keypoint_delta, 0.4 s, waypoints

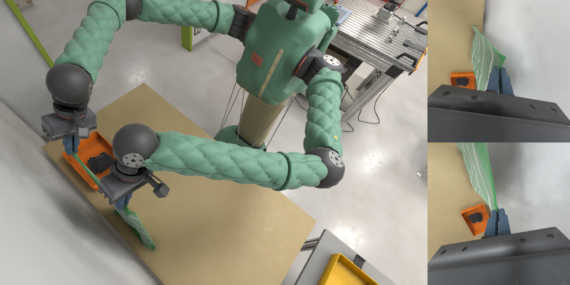R -340 577 293, -28 90 -33, -60 -43 -68, 4. L -174 580 148, -29 90 -32, -60 -43 -67, 4. Base. Camera 1924, 9 86 50, 99 -10 0

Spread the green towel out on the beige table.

R540540549503502505497498499 L529550550505502503499498497 B500500500
